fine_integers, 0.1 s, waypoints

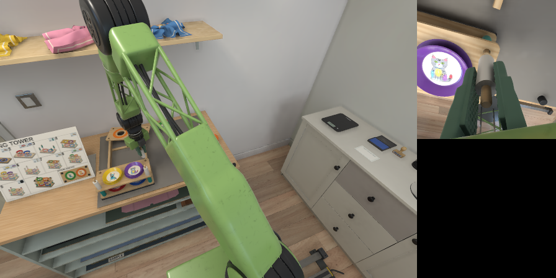R 782 219 152, 0 0 -100, 47 -88 0, 19. Base. Camera 16 162 921, 66 -28 -69, -39 -92 0
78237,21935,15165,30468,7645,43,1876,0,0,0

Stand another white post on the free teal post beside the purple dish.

78199,21922,13703,30464,7697,-3,950,7,47,7
